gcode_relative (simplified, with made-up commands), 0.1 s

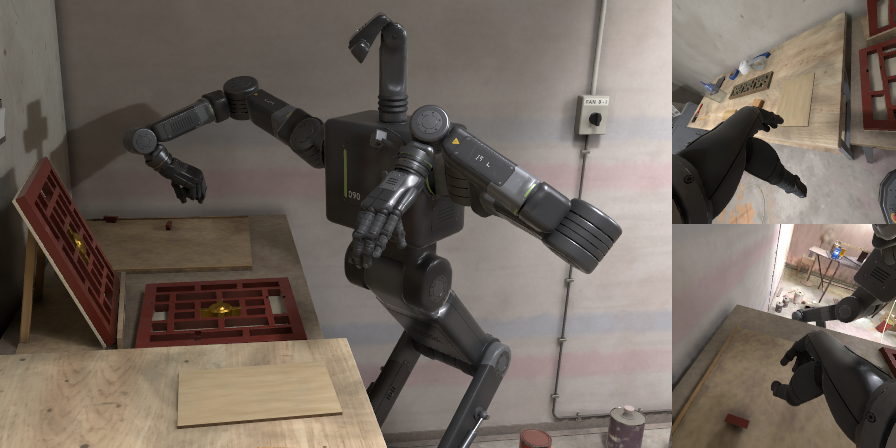R 132 -589 958, -28 -25 -93, -69 73 1, 16, tips 15 25 124, 15 69 126, 6 43 74, -10 41 66, -21 39 60. L 336 253 1082, 0 0 -100, -100 0 0, 96, tips 15 12 123, 21 -106 124, 4 -106 125, -13 -107 122, -28 -104 102. Base. Camera 1240 1021 1497, -69 -66 -30, -70 72 2

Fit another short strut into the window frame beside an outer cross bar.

T1 G91 G1 X3.2 Y-13.1 Z-9.3 A-0.6 B0.4 C-0.2 S16.0
